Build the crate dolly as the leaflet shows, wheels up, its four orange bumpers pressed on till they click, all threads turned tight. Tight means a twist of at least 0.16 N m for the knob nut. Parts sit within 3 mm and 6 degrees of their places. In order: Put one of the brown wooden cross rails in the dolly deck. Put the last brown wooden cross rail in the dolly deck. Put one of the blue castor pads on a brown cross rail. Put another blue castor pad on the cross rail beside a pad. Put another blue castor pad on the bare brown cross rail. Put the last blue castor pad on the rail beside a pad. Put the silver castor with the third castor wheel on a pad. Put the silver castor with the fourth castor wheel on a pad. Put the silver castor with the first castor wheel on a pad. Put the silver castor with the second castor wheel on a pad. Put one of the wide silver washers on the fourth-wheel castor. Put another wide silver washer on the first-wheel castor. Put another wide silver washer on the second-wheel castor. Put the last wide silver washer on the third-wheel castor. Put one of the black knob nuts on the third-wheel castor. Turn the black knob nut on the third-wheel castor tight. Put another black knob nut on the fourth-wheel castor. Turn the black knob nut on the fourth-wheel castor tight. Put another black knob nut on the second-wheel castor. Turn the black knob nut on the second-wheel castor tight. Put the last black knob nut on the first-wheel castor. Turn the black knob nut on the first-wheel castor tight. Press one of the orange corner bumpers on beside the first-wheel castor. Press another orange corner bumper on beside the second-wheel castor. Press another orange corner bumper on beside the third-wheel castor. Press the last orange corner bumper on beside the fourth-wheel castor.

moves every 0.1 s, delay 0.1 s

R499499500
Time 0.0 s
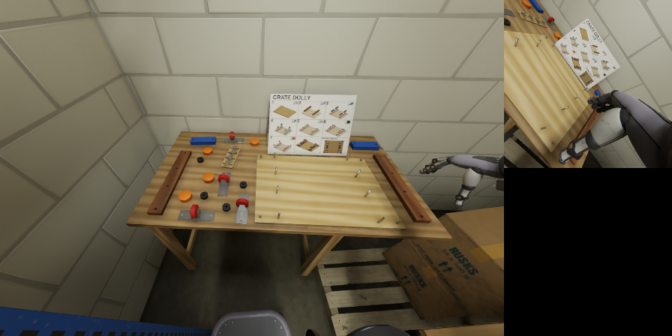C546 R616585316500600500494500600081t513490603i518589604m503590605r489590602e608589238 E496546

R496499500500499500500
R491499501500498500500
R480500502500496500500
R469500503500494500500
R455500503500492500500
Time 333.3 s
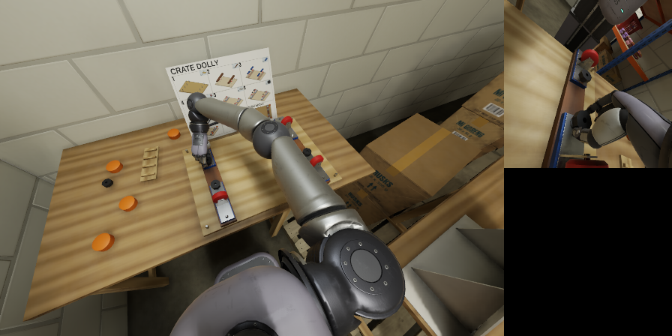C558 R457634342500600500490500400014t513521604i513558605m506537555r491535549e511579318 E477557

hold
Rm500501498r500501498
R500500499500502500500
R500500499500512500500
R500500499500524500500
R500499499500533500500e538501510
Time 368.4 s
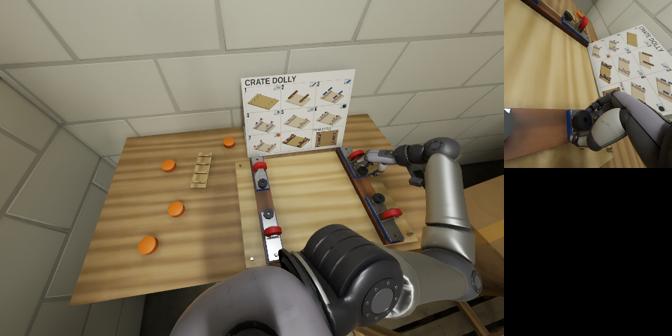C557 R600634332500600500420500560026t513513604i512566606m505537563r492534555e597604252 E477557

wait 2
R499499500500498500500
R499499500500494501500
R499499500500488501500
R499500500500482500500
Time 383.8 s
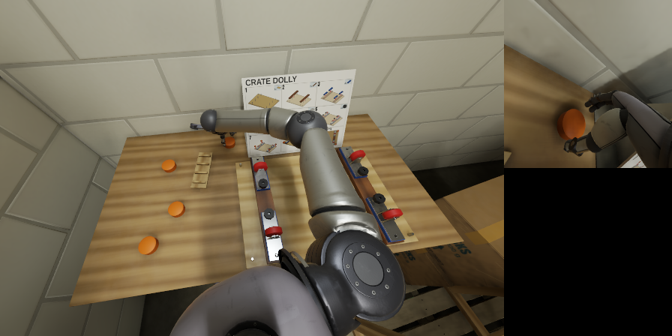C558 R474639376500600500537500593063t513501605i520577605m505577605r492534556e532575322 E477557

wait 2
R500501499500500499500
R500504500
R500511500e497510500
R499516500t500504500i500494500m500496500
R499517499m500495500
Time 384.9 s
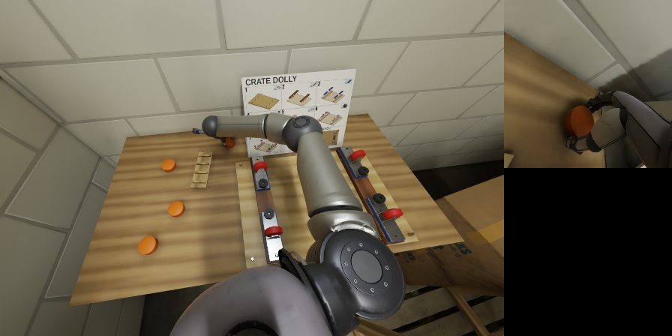C558 R474645377501600500537500593053t513506605i520570605m505572605r492534556e530578322 E477557

Rt500504500i500495500m500495500
Rt500499500i500501500m500495500
Ri500501500m500495500
Rt500501500i500499500m501500500
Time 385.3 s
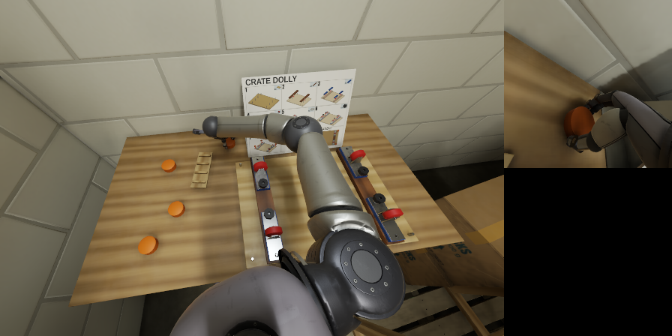C558 R474646377501600500537500593047t513507605i520567605m505566605r492534556e530578322 E477557

Rt501516499i500493500m500495499r500500499
Rt502530495i499486498m500489497r500500497
Rt503537490i498482496m499484494
Ri498482496m499483494
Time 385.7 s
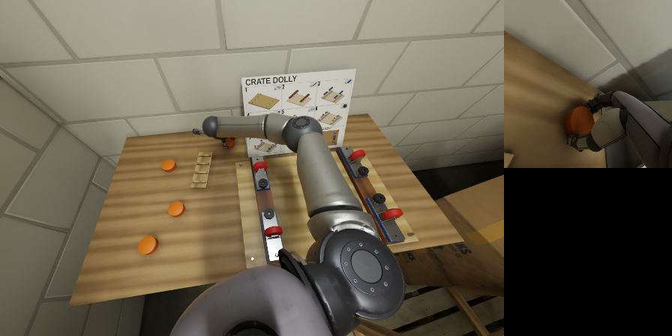C558 R474646377501600500537500593044t513510605i520566605m505565605r492534555e530578322 E477557

Rt503536489i498479495m500480493r500500498
R499494499r500500498
R499488499501500501500t502535489r500500498
R500475499
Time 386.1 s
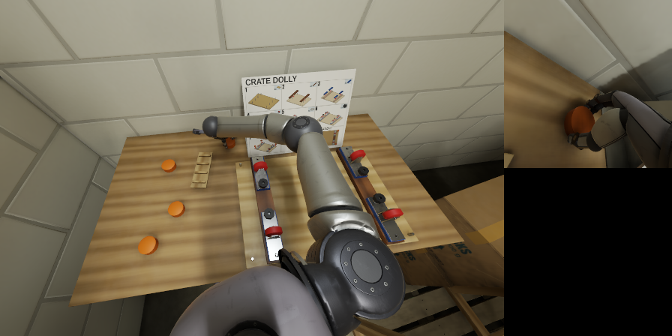C558 R474645377501600500537500593042t513511605i521565605m506565605r492534552e530578322 E477557

R500465499i497480495m499481494r500500498
R500455499e508479500
R499450498e506480500
R499447498r500501498
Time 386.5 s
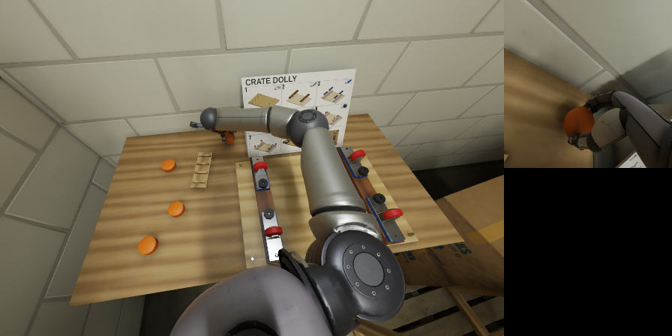C558 R474635377500600500537500593042t513510604i521565605m506565605r492534550e532573322 E477557

R500447499
R500447499
R500448499e500479498
R499448498t504536489r500501499e500480497
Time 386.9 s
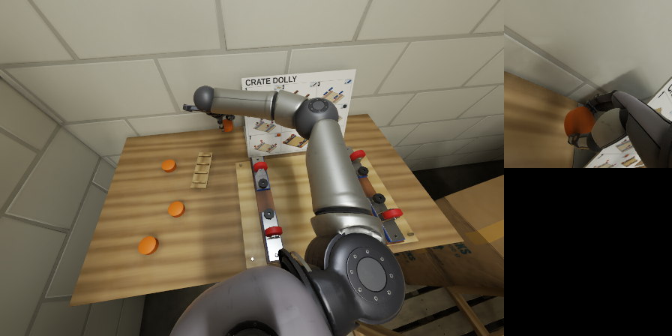C558 R474618377500600500537500593042t513510604i521565605m505565605r492535548e534565322 E477557

R501450498e500481497
R505458496
R513468494
R524480491
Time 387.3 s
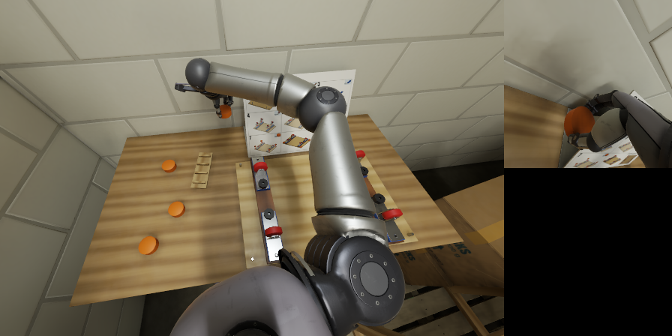C558 R475601376500600500537500593042t513510604i521565605m505565605r492536547e535559321 E477557

R536489487500499500500
R549496483e552501492
R558498480e560505487
R564499479500499500500e564508481
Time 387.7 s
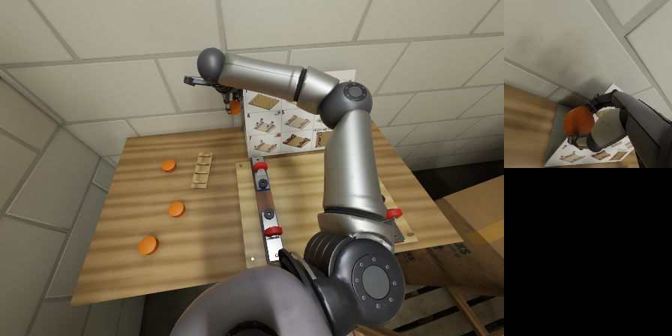C558 R486596373500600501536500593042t513510604i521565605m505565605r492536547e547556319 E477557

R566499479e564509475
R567499480499499499500e561512471
R567499481499499499500
R567499483
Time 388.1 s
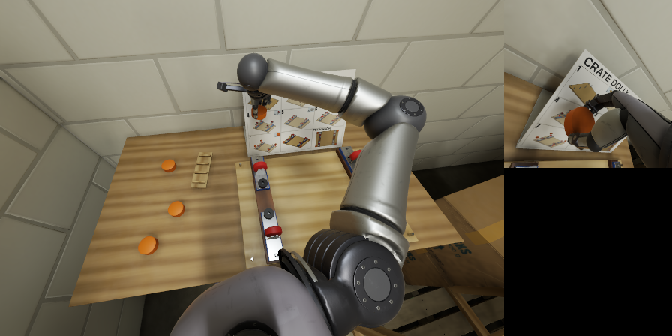C558 R508596366499600501535500594042t513510604i521565605m505565605r492536547e569559311 E477557

R567500485500498500500
R567499487
R568500489
R568500492500499499500
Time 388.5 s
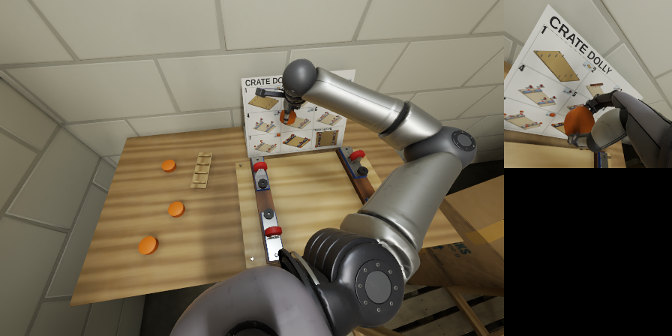C558 R532596361499600501533500594042t513510604i521565605m505565605r492536547e587566297 E477557

R568501494
R568506496500499499500
R569512497
R569523499499499500500
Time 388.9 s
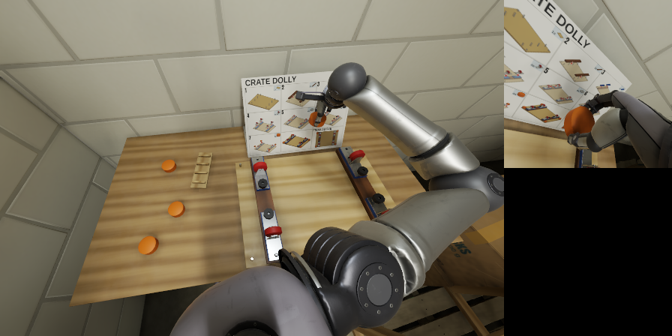C557 R556597359500600501532499595042t513510604i521565605m505565605r492536547e598574282 E477557

R569531501
R569538503500499500500
R569540505501499499500e506509472
R569542505501499499500e504505479
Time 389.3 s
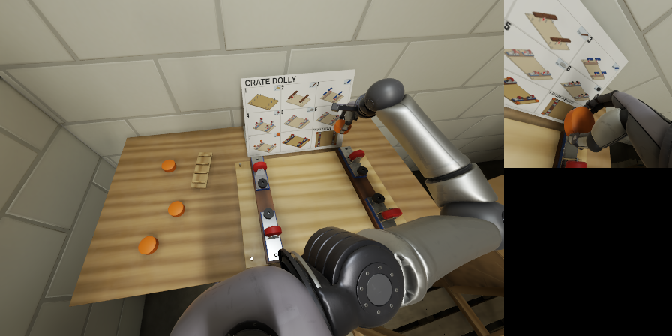C557 R580606359499600500531501595042t513510604i521565605m505565605r492536547e602582270 E477557

R566542506500499499500e502502487
R558542505e500504496
R548541505
R534538504
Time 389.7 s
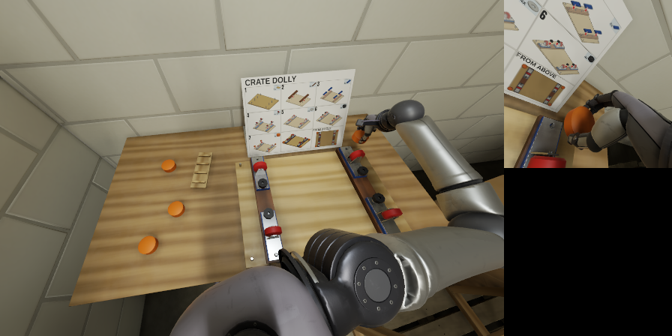C557 R603621362500600500530500595042t513510604i521565605m505565605r492536547e602583264 E477557

R522533503501499500500
R511525501
R504516500
R500508500
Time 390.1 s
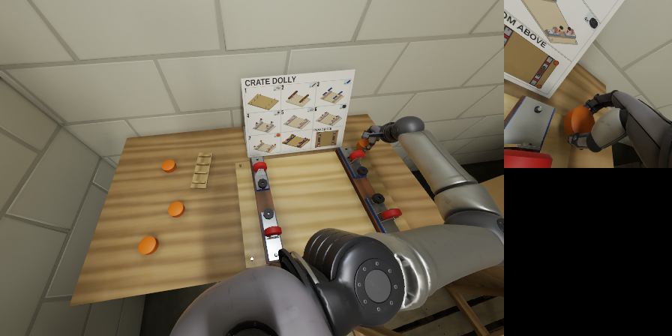C558 R613634363499600500529500596042t513510604i521565605m505565605r492536547e602584265 E477557

hold
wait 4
R498499500
hold
R498499501
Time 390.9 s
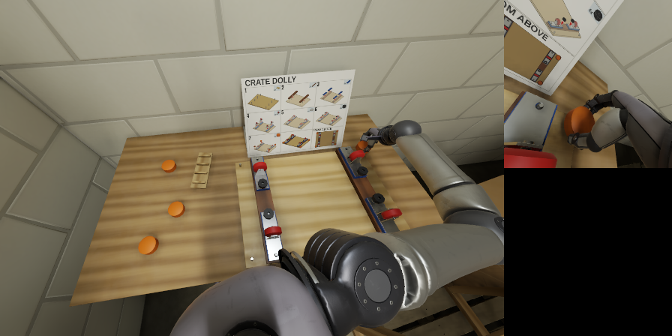C557 R614636363499600500529500596042t513510604i521565605m505565605r492536547e602584266 E477557

hold
hold
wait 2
R498500499499500499500
hold
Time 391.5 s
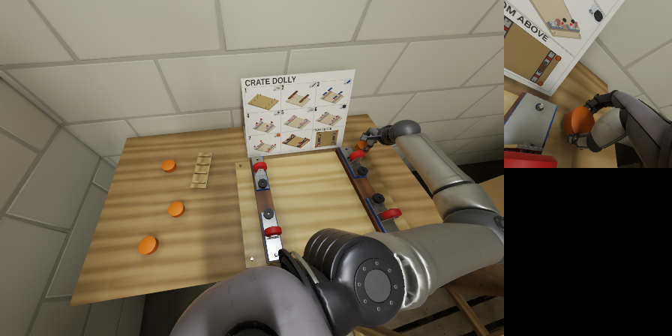C557 R613636363499600500529500596042t513510604i521565605m505565605r492536547e602584266 E477557

R498502500
R498503500
R499504500
R499505500
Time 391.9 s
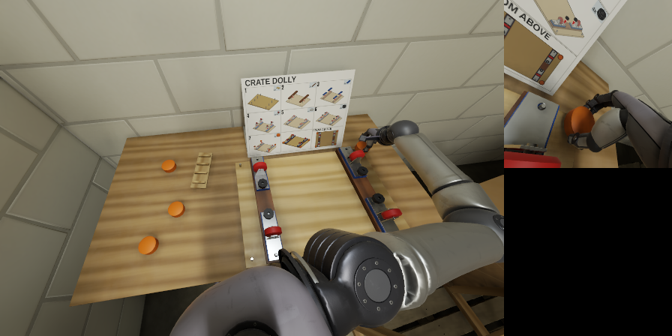C557 R613637363500600500529500596042t513510604i521565605m505565605r492536547e602583266 E477557

R499505500
R499505500
R499504500
R499504500
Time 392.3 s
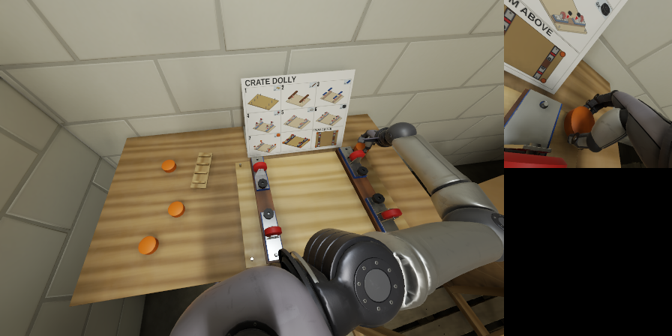C557 R613639363500600500529500596042t513510604i521565605m505565605r492536547e602583267 E477557

R499504500
R499505499
R499505499
R499504500
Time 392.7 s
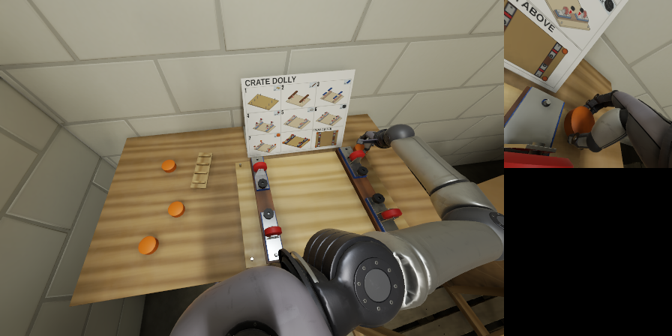C557 R613641363500600500529500596042t513510604i521565605m505565605r492536547e602583267 E477557

R499503500
hold
hold
R499502500t503541486i497477494m499479493
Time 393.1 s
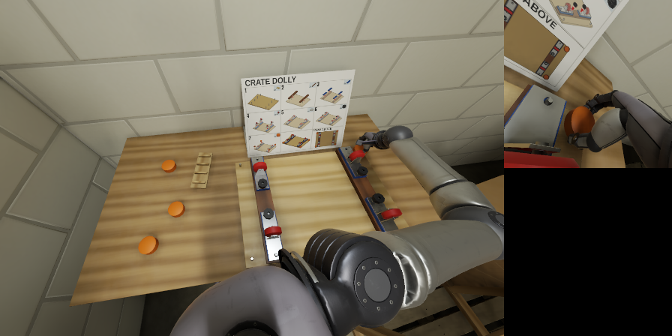C557 R613642363500600500529500596042t513510604i520565605m505565605r492536547e602583268 E477557

R499504500t504547480i497474492m499476490
R499507499t505548479m499475490
R499509499i497474492
R500511499t505548479
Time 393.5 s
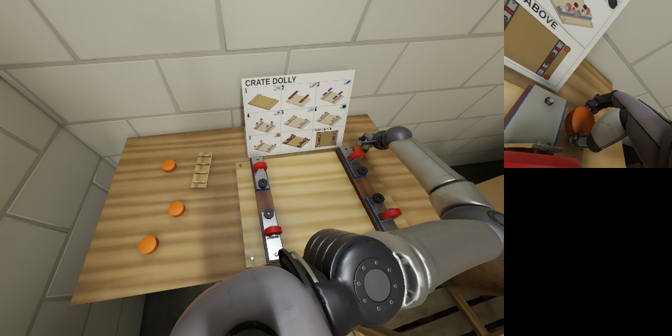C557 R613643364500600500529500596041t513511604i520564605m503564605r492536547e602583268 E477557

R500514500
R501516499499501500500
R501518499
R501518499
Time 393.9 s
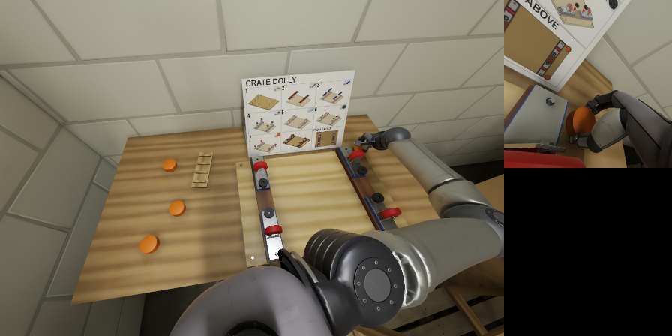C557 R614643365500600501529499596041t512511604i519564605m502564605r492536547e603583270 E477557

R501516499
R501512499
R501507499
R501503499
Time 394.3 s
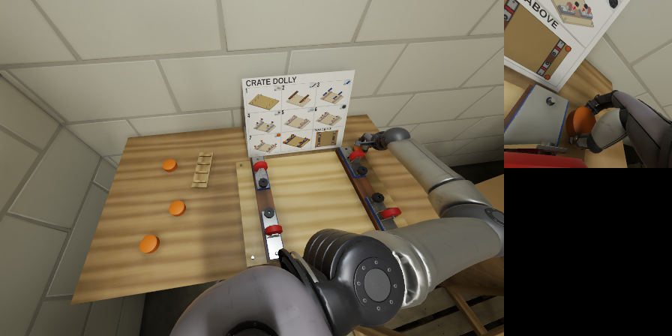C557 R614643365500600501529499596041t512511604i519564605m502564605r492536547e602583270 E477557

R501500499
R500500499
hold
hold
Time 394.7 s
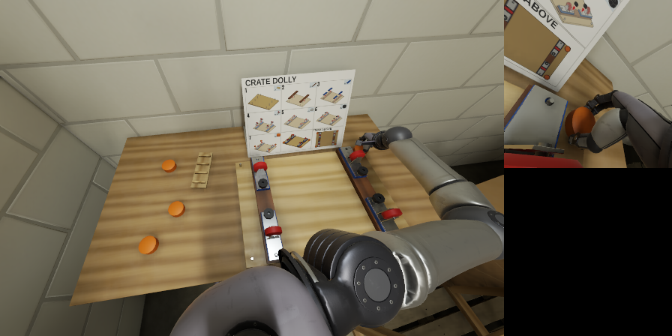C557 R613643363500600500529500596041t512511604i519564605m503564605r492536547e602583268 E477557

Rt504539488i499480495m501481494
Rt501514498i500493499m501493498
R500500500t500499500i500501500m500501500
Rt500498500i499502500m500502500
Rt500497500i499503500m499503500
R499500499t500497499i499504500m499504500
